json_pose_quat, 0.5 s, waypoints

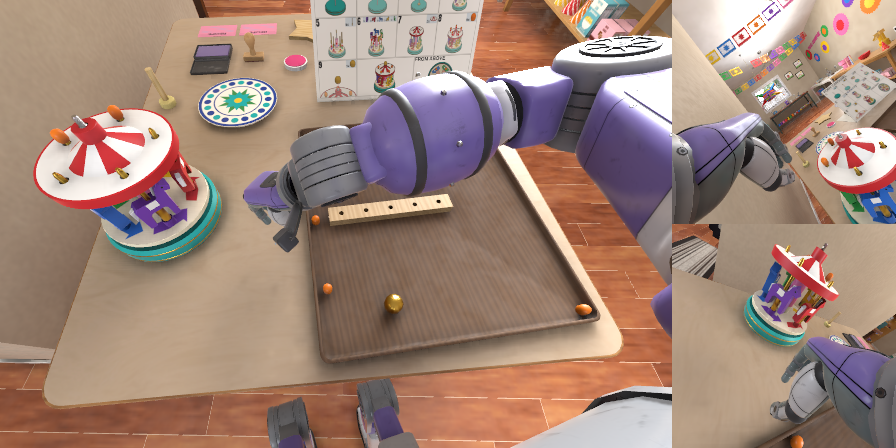R 436 1 792, 0 0 -100, 78 63 0, 19, tips 15 23 125, 15 71 125, 6 43 74, -10 41 66. L 519 361 1039, 43 -24 -87, -76 43 -50, 10, tips 15 -34 125, 21 -60 126, 4 -59 125, -12 -60 122. Base. Head -18 59. Camera 175 -23 1204, 48 -16 -86, -31 -95 0
{"right": {"position": [0.436, 0.001, 0.792], "rotation": [0.000, 0.430, 0.903, 0.001], "gripper": 0.019, "thumb": [0.015, 0.023, 0.125], "index": [0.015, 0.071, 0.125], "middle": [0.006, 0.043, 0.074], "ring": [-0.010, 0.041, 0.066]}, "left": {"position": [0.519, 0.361, 1.039], "rotation": [0.130, -0.488, 0.834, -0.222], "gripper": 0.010, "thumb": [0.015, -0.034, 0.125], "index": [0.021, -0.060, 0.126], "middle": [0.004, -0.059, 0.125], "ring": [-0.012, -0.060, 0.122]}, "base": [0.000, 0.000, 0.000], "head": [-0.318, 1.036]}

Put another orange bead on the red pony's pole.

{"right": {"position": [0.435, 0.002, 0.793], "rotation": [0.001, 0.430, 0.903, 0.000], "ring": [-0.010, 0.040, 0.065]}, "left": {"position": [0.519, 0.363, 1.039], "rotation": [0.127, -0.487, 0.835, -0.221], "thumb": [0.015, -0.034, 0.124], "middle": [0.004, -0.060, 0.125], "ring": [-0.012, -0.061, 0.122]}, "base": [-0.018, 0.053, -0.169]}
